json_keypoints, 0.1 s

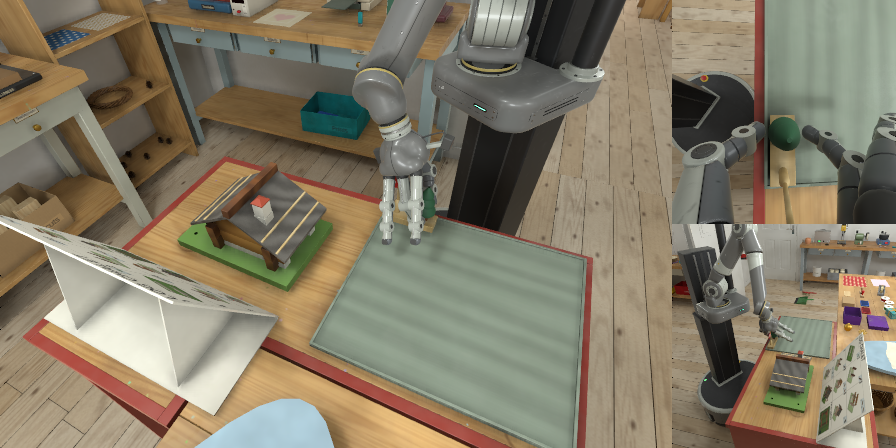R 372 172 59, -18 40 -90, 87 50 5, 49, tips 0 -37 176, 30 122 160, 0 35 178, -30 125 157. Camera 817 610 633, -32 -62 -71, -86 51 -5
{"arm": {"points": [393.1, 124.4, 166.9, 342.1, 155.2, 57.2, 401.9, 189.5, 60.8], "thumb": [0.0, -37.3, 175.8], "index": [30.3, 121.9, 159.5], "middle": [0.0, 35.1, 178.1], "ring": [-30.3, 124.6, 156.9]}}

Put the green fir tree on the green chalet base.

{"arm": {"points": [393.0, 124.3, 167.1, 345.1, 156.9, 57.5, 398.8, 187.7, 60.8], "thumb": [0.0, -34.4, 175.3], "index": [30.3, 125.0, 156.5], "middle": [0.0, 31.2, 177.6], "ring": [-30.3, 124.3, 156.9]}}
